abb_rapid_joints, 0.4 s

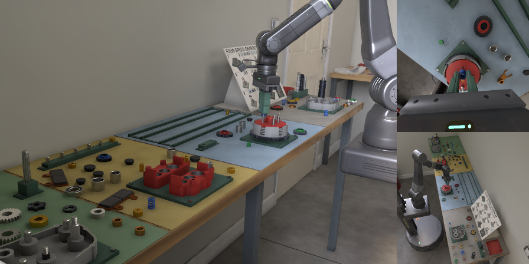R joints -34 28 102 0 51 -16, 429 168 958, 0 -1 -100, 77 -64 0, 16. Torso joints 465. Base. Camera -154 1511 1283, 51 -81 -27, -84 -54 3
MoveAbsJ [-33.7,27.7,101.9,-0.2,50.8,-16.1], vmax, fine, tool0;
g_MoveTo 15.6;
Set_torso [465.3];
Set_base [0.0,0.0,0.0];

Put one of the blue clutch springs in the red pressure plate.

MoveAbsJ [-33.8,30.3,103.1,-0.2,46.9,-16.0], vmax, fine, tool0;
g_MoveTo 0.1;
Set_base [0.0,-0.1,0.0];
